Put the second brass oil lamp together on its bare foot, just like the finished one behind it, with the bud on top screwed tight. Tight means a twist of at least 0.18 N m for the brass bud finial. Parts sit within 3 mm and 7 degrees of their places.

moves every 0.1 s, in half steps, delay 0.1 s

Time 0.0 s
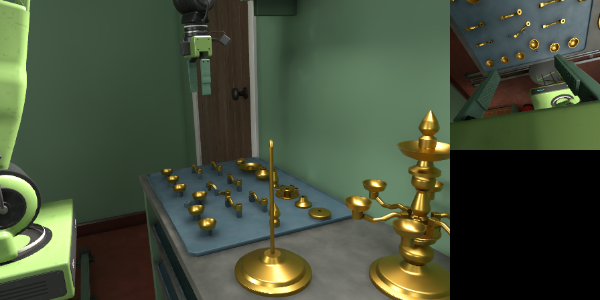C515 R480523497500600500538500407104e407394435

hold
B500502500
B500509500
B500518500
B500527500
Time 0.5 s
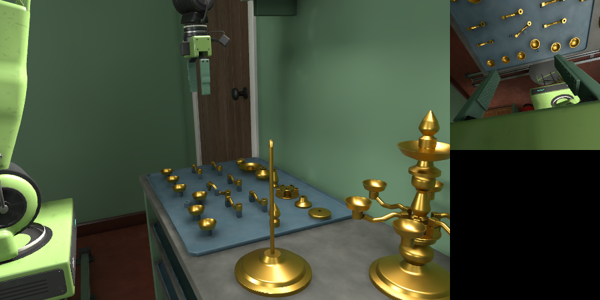C515 R479523500500600500538500407104e407394437

B500535500
B500542500
B500548500
B500554500
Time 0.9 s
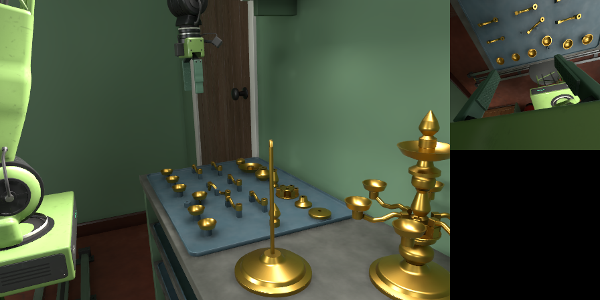C515 R472523515500600500538500407104e401394450

B500558500
B500562500
B500564500
B500565500
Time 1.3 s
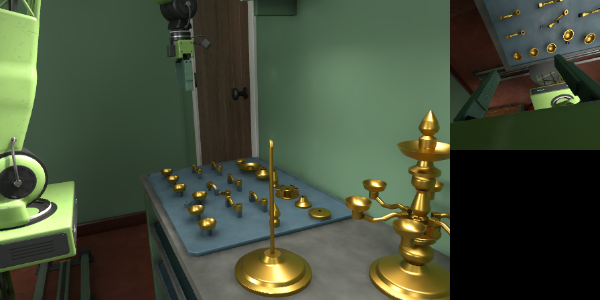C515 R463523539500600500538500407104e392394473

B500565500
B500564500
B500561500
B500557500
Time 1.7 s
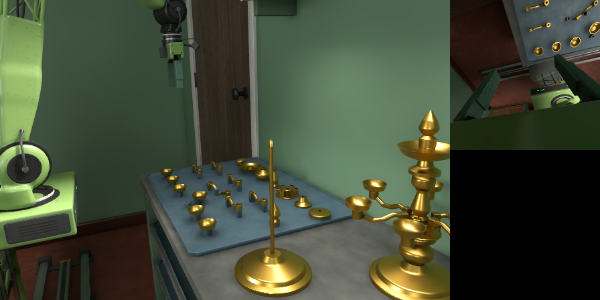C515 R452523565500600500538500407104e381394500

B500552500
B500547500
B500540500
B500532500
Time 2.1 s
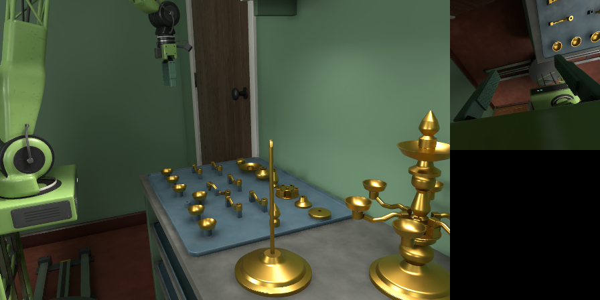C515 R443523586500600500538500407104e372394522

B500524500
B500516500
B500507500
hold
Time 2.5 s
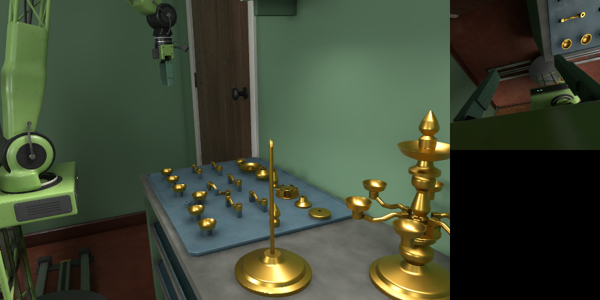C515 R440523595500600500538500407104e368394532

hold
hold
hold
R503506505501494498464
R505514513501488496500
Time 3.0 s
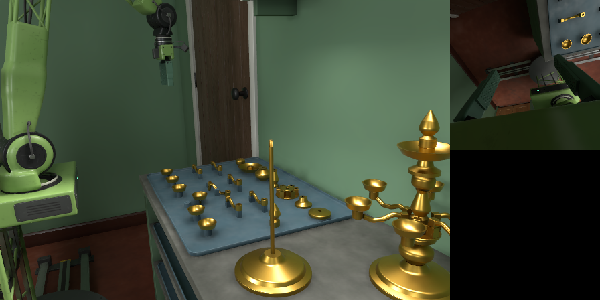C515 R440523594500600500538500407104e368394532

R511528526502478493500
R518540539506466490500
R523554552511452487500
R525562562513444485500
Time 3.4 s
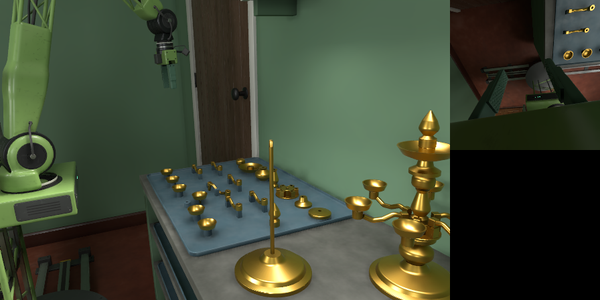C515 R442529600505600503553500415068e371396537

R526562564513446486500
R523558560514450488500
R519550553516454490500
R516544548515458492500
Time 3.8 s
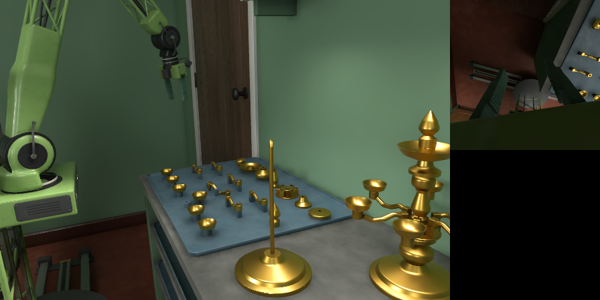C515 R448542613511598515582500443068e381400547

R514540542513464495500
R513536538511468495500
R510530533509472496500
R506520523508480498500
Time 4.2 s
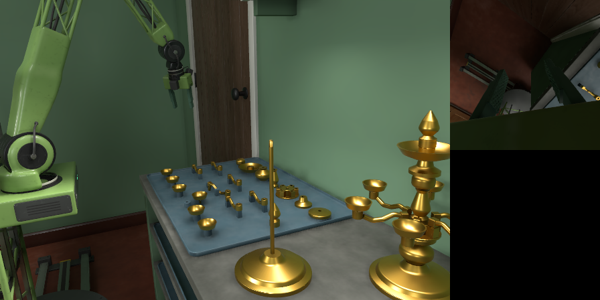C515 R451552623509596527595500468068e389404554

R503512514506488499500
R501504506
hold
hold
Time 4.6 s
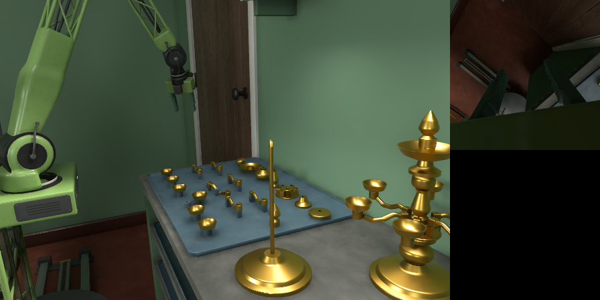C515 R452555626507595532598500478068e393406556

hold
B500499497
B500500489
B500500477
B500500465
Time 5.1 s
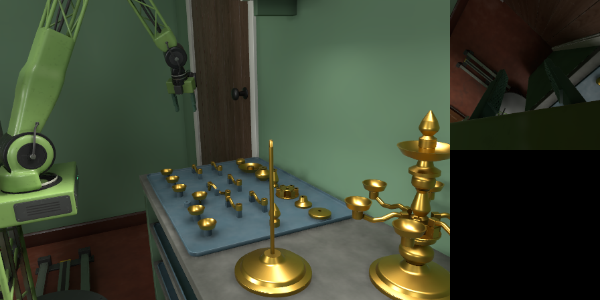C515 R454555624508594532597500477068e394406555

B500500454
B500500444
B500500436
B500500430
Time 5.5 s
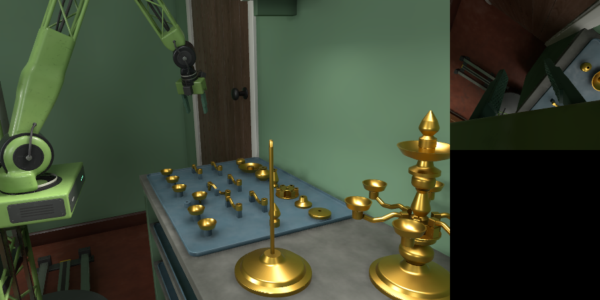C515 R469555606512594531593500464068e400406546

B500500426
B500500424
B500500424
B500500425
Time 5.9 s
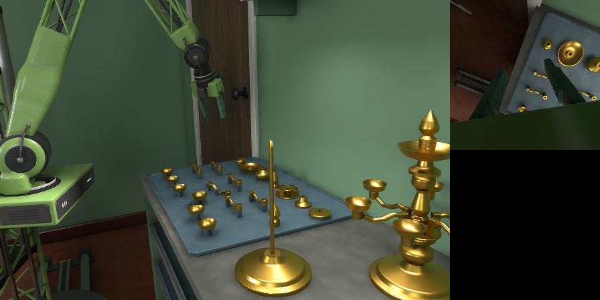C515 R488555572518594527583500444068e408406529

B500500429
B500500435
B500500443
B500500452
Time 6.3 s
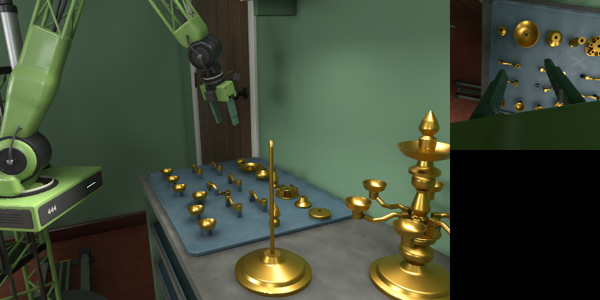C515 R499555536524594523569500428068e411406511

B500500463
B500500475
B500500487
hold
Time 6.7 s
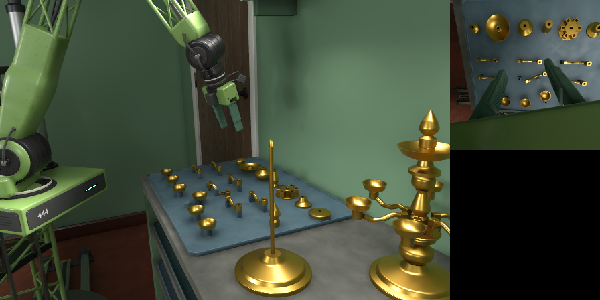C515 R502555515526594520560500420068e411406501

hold
hold
hold
R505506505501494498500
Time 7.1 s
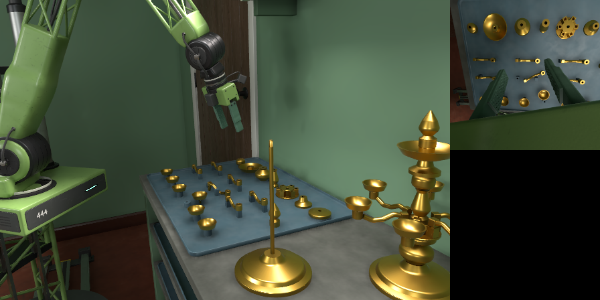C515 R502555514526594519560500420068e411406500

R513514509503488497500
R522524515505480495500
R528532520506472492500
R532536523508466492500
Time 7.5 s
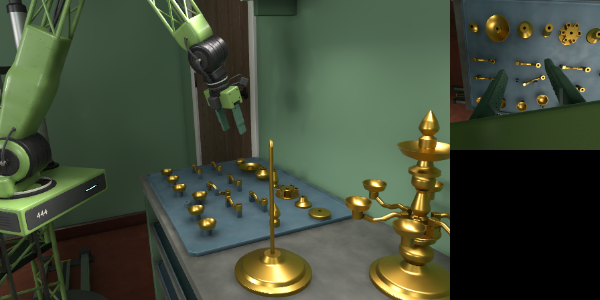C515 R504558516527593524566500425068e416408500

R535540526511462493500
R536542528511462493500
R539548532513458493500
R546556538517448492500
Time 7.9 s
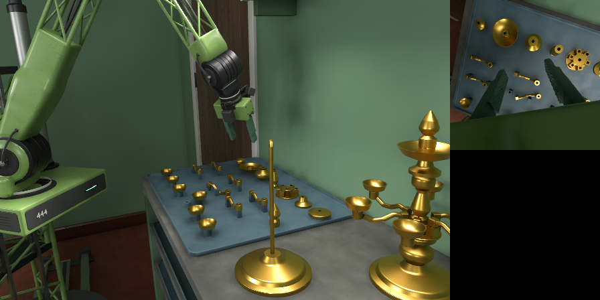C515 R512566522523590537584500446068e430415498

R549564539521442493500
R544560537519446495500
R537550532517454496500
R529542526514464497500
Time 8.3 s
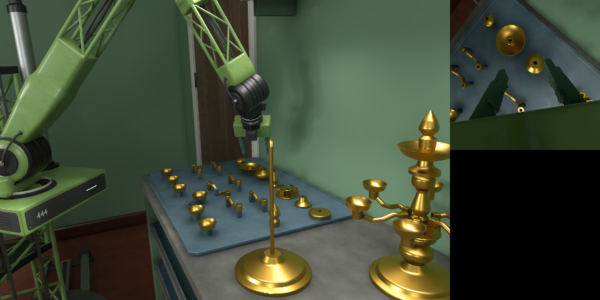C515 R522579530509583555599501484068e451430496

R518536516508476500500
R508526508504488501500
R502518501502496500500
hold
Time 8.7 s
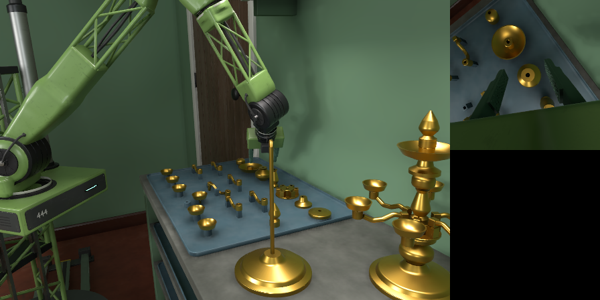C515 R526587534498579561600500504068e463441496

R500502500
hold
hold
R500512500
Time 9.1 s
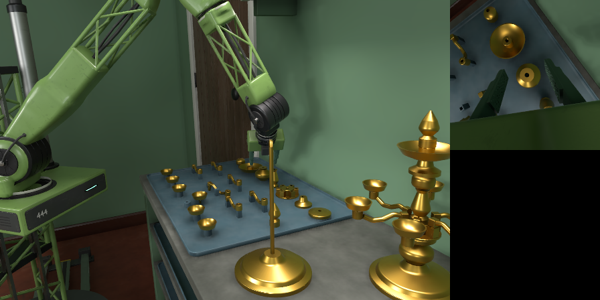C515 R526588534498579561600500504068e464442496

R500524500
R500538500
R500542500
R500542500
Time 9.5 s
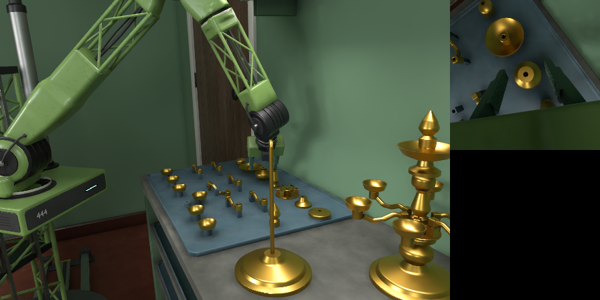C515 R526594534498579561600500504068e467445496

R500532500
R500522500
R500514500
hold
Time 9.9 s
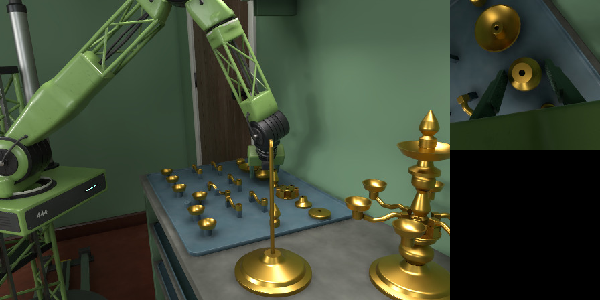C515 R526601534498579561600500504068e471449496

hold
R500500500500500500474
hold
hold
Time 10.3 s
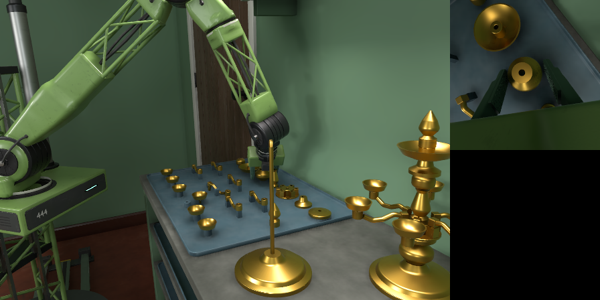C515 R526601534498579561600500504058e471450496

hold
hold
hold
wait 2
R500486498
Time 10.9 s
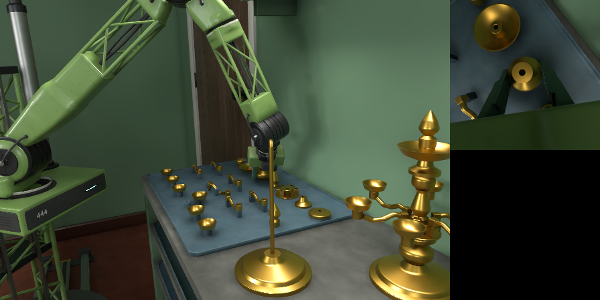C515 R526601534498579561600500504052e471450496

R499470494
R500446482500504500500
R502430465500512500500
R501426438502520500500
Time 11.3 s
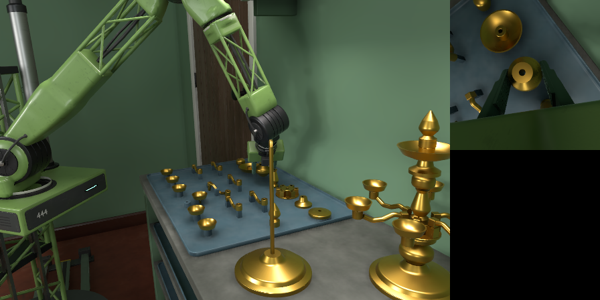C515 R526595532498579561600500502052e467446495

R500432418502526500500
R502440407500530500500
R501440405500530500500
R501444403500530500500
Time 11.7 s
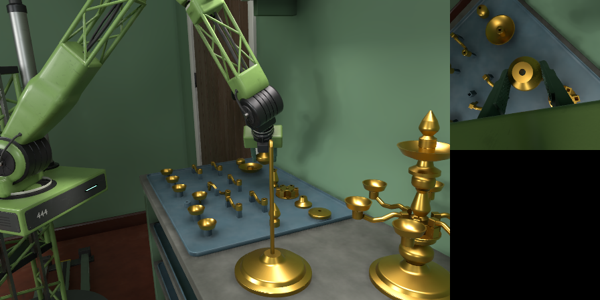C515 R526580516510579561599500484051e455434485

R501446403500530500500
R501448403500532500500
R502450401500532500500
R502450399500532500500
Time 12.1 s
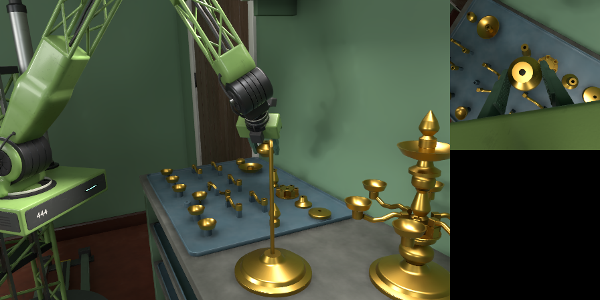C515 R526568494524579557592500461051e443426474

R499452397500532500500
R499452397500532500500
R501452397498532500500
R501450397498532500500
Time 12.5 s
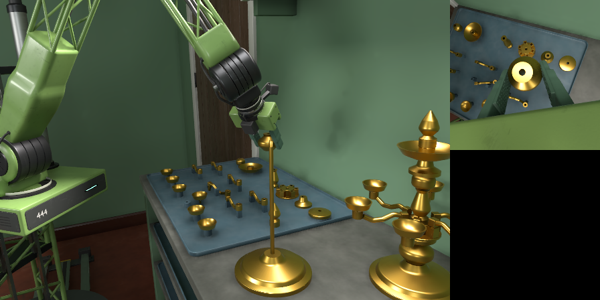C515 R526558472537578550580500440051e432420466

R499450397500532500500
R499452397500532500500
R499454395500532500500
R499456395500532498500
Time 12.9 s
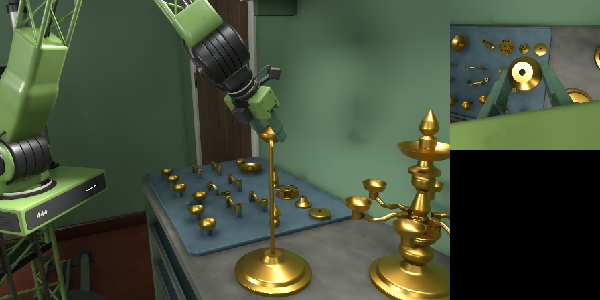C515 R526547449548579539563500422051e422416460

R498458393500532498500
R497462396498532500500
R498468402498532500500
R500474416500526500500
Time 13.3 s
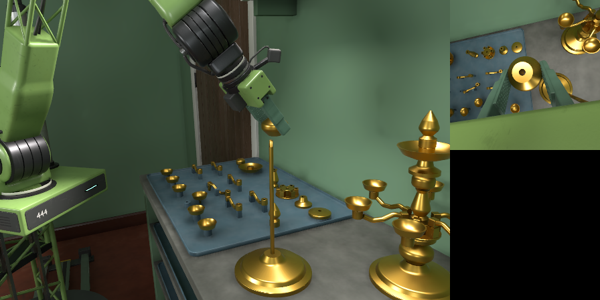C515 R526538426556579526543500410051e415414454

R500482432500520500500
R499490453500514500500
R498492476500510498500
R499496488
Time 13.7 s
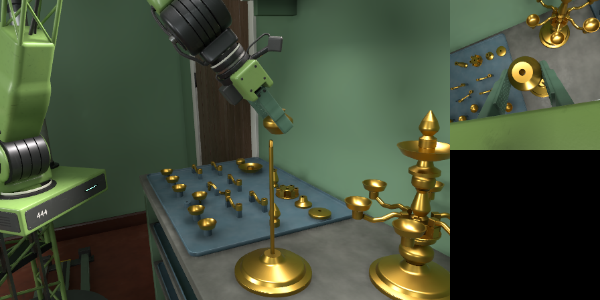C515 R525534410559579517528500404051e412413451

hold
hold
R500498502
hold
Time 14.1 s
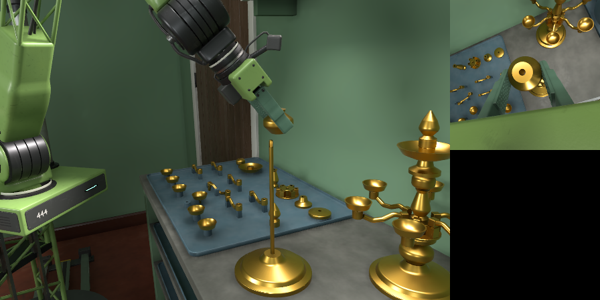C515 R525534409560579516525500403051e412413450

R500498500
B500500496
B500500488
B500500481
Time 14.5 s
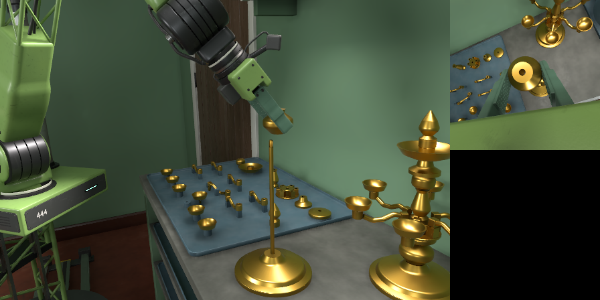C515 R525534407560579515525500403051e412413450

B500500484
hold
hold
hold
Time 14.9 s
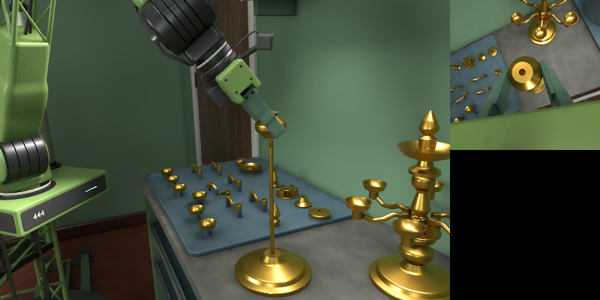C515 R521534400561579513521500402051e409413446

hold
hold
R498504500
R498512500
R500516500
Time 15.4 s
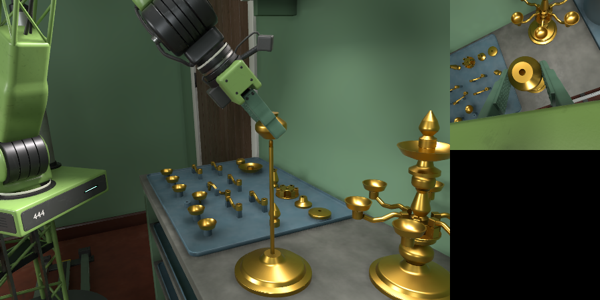C515 R521534400561579513521500402051e409413447

R500514500498500500500
hold
R498500500
hold
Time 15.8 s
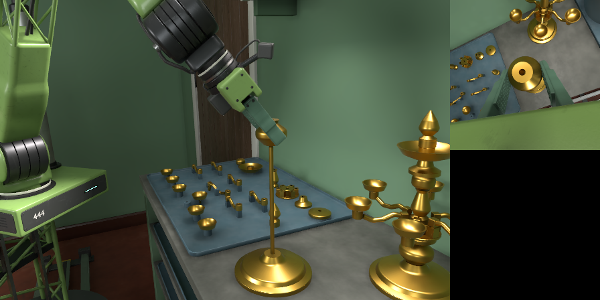C515 R521537400560579512521499402051e411414446

hold
R500512500
R500528500
R500552500
R500572500
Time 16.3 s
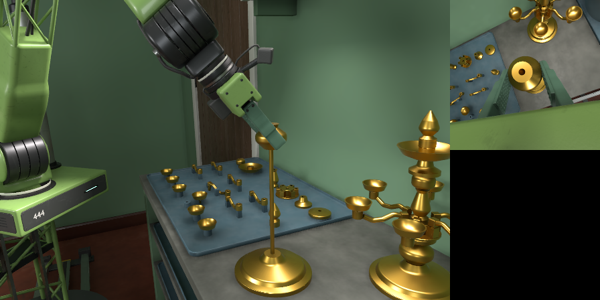C515 R521540400560579512521499402051e412415445

R500584500
R500586500
R500588500
R500588502
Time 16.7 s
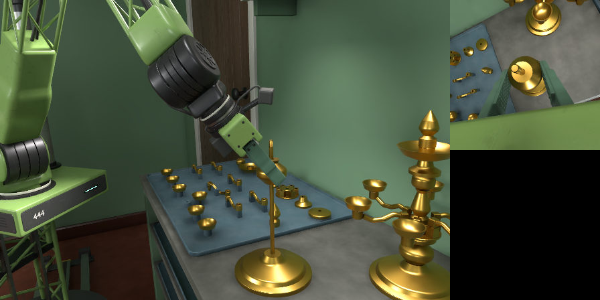C515 R521557400560579513521499402051e420422439

R500586502
R500586502
R500578502
R500566502
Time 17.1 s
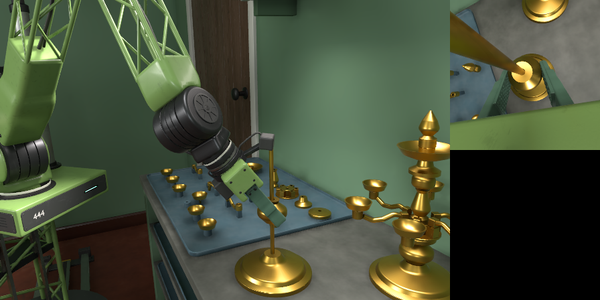C515 R521577400560579513521499402051e430432431

R500552502500500500500
R500542502
R500526502
R500514502
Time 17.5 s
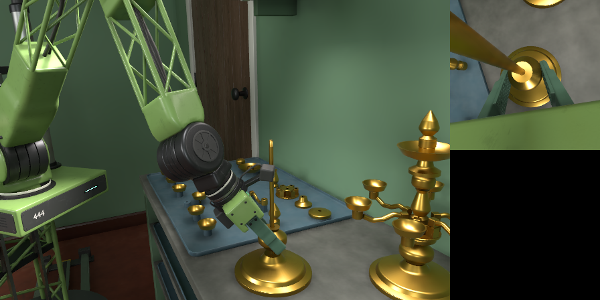C515 R521589400560579513521500402051e437439426

hold
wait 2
R499500502
R496500501
R488500503
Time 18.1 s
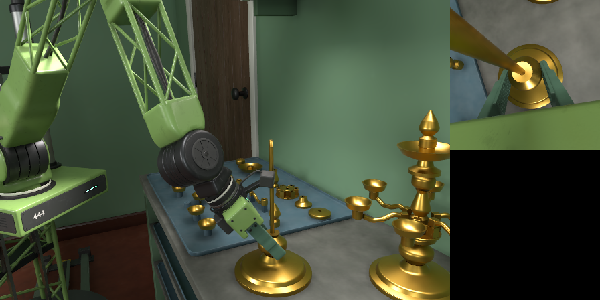C515 R521591400561579513521499402051e438440426

R483500504
R479500505
R477500506
R483500504
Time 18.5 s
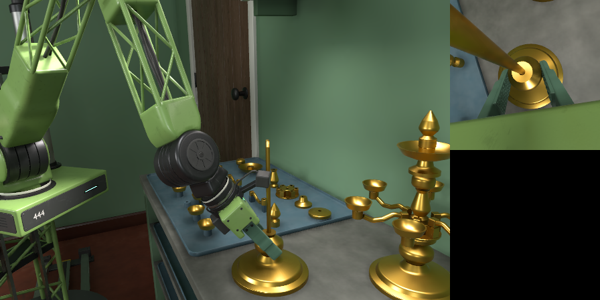C515 R519591401561578512521499402051e437440425

R488500503
hold
hold
R494502501500500502515
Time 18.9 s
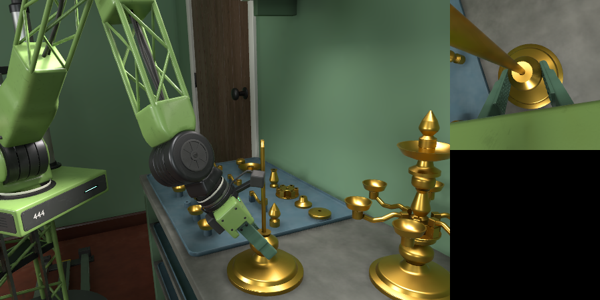C515 R517591401561578513521499402051e436439425

hold
hold
R500498500
R496494499
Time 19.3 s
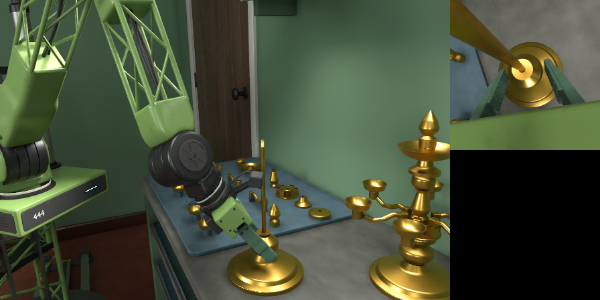C515 R516592401560579513521500402066e436439425

R487484497
R472470495
R452458491
R444454506500496500497
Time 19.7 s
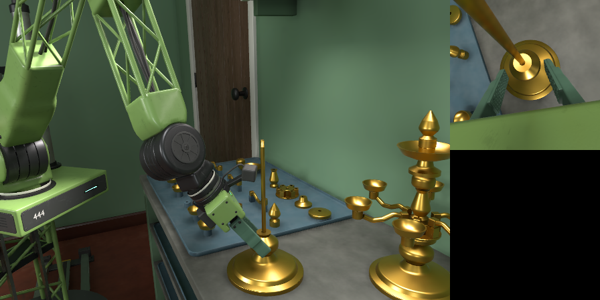C515 R512587400560579513521500402066e433436426

R452458532500494500497
R469466565500490500500
R484468593500484500500
R502474607500480500500
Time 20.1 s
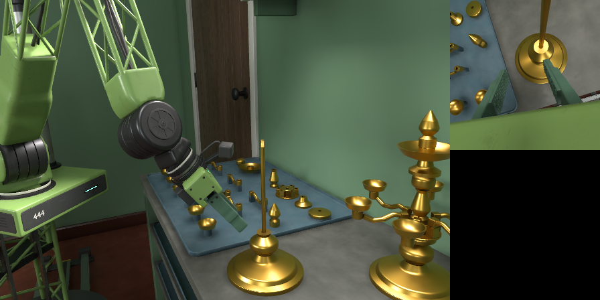C515 R503578410560579516527499404063e423427431

R520484608500476500500
R540494603500474502500
R557502597502474501500
R566510591502472500500
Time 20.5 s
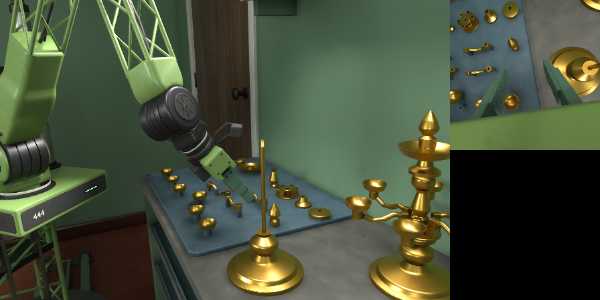C515 R509575433556579526543499410063e426423444

R571512586500472500500
R574512583500472500500
R579516577502472500500
R584524564502474500500
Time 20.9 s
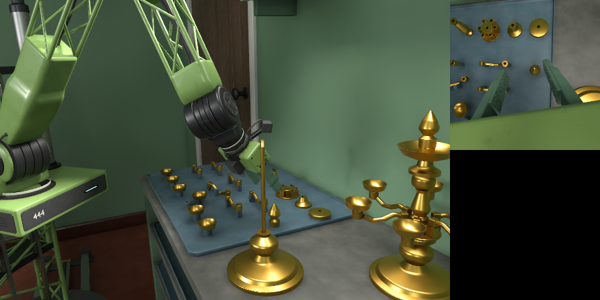C515 R524578452549579537561500421063e438428452

R589530550502476500500
R592534531500478500500
R594538512500482498500
R584540500501486498500
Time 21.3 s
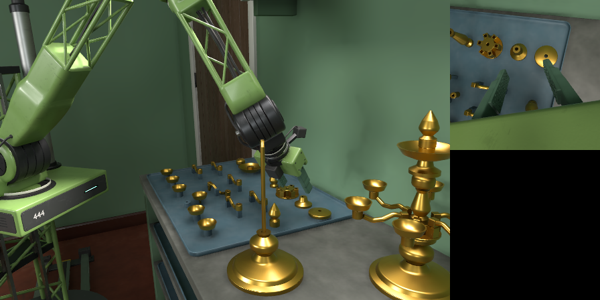C515 R544585461541579546575500433063e453439456

R566540494502490500500
R546532493500494498500
R524524496500498498500
R510516498
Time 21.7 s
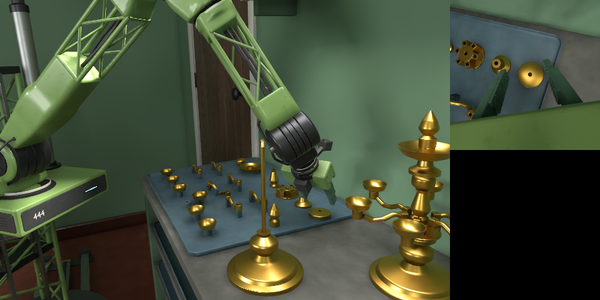C515 R557593460538579549579500439063e465451454

hold
hold
hold
hold
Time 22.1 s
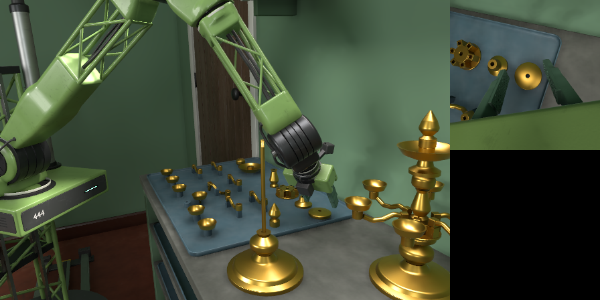C515 R558594460538579549579500439063e466453453

R500512500
R500522500
R500528500
R500526500
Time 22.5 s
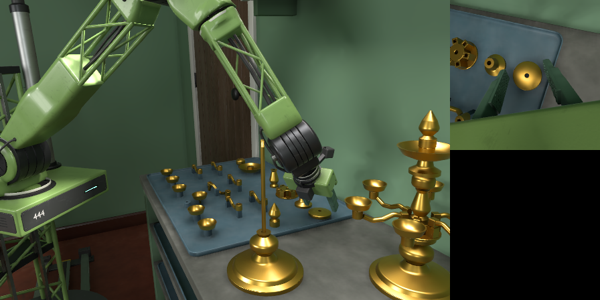C515 R558597460538579549579500439063e467455453

R500522500
R500516500
hold
hold
